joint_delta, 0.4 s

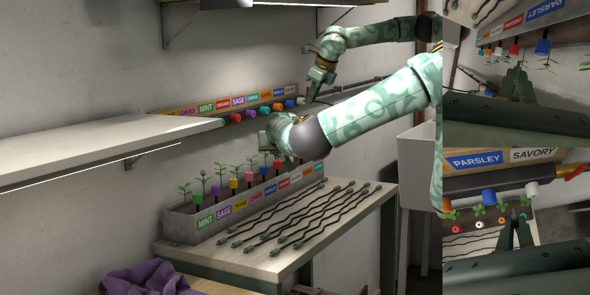R joints 111 41 -109 88 -129 84 -157, 613 -281 1144, 47 -16 -87, 1 -98 19, 12. L joints 64 26 -75 83 -124 28 -7, 598 -19 1028, 52 -73 -45, 81 58 0, 12. Torso joints 408. Base. Camera -202 1384 1362, 57 -80 -20, -82 -57 -4

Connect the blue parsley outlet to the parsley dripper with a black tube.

R495477501496496505517488 L513498489462583480433488 B500500500
